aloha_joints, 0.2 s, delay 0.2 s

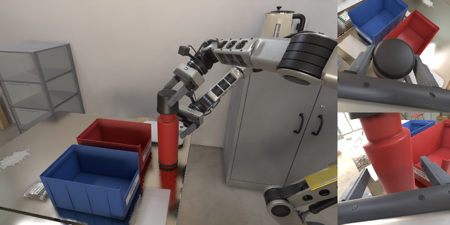R joints 80 34 -119 70 -127 -31 -148, 612 -71 138, 53 83 -17, 84 -54 0, 97. L joints 102 -21 -112 39 68 -83 94, 626 -51 271, 65 38 -66, 51 -86 0, 71. Torso joints 237. Camera 504 530 523, 18 -87 -46, -98 -20 0
[1.774, -0.367, -1.959, 0.686, 1.191, -1.443, 1.637, 0.65, 1.401, 0.588, -2.072, 1.230, -2.212, -0.540, -2.575, 0.88, 0.237]

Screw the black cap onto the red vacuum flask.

[1.740, -0.369, -1.993, 0.691, 1.185, -1.417, 1.671, 0.56, 1.378, 0.486, -2.063, 1.119, -2.209, -0.540, -2.545, 0.52, 0.236]
